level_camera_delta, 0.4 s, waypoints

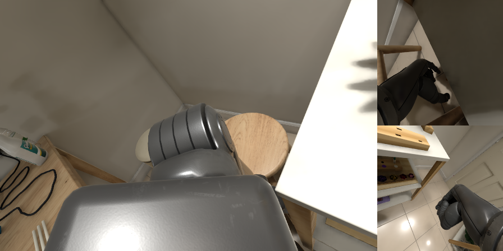R 286 244 -376, 0 100 0, 100 0 1, 0, tips 21 44 80, 17 48 125, 6 43 74, -10 40 66, -22 39 60. L 55 994 235, -36 92 -12, -44 -29 -85, 42, tips 15 -8 124, 15 -87 126, 6 -44 75, -10 -41 66, -21 -39 60. Base. Head 86 49. Camera 1034, -37 68 63, 88 48 0

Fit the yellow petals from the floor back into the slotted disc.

R500501500500500500500t500500500i500499500m500500500r500500500l500500500 L504508502501503490491t500495500i500507500m500500499r500500499l501500500 B500500500 E499500
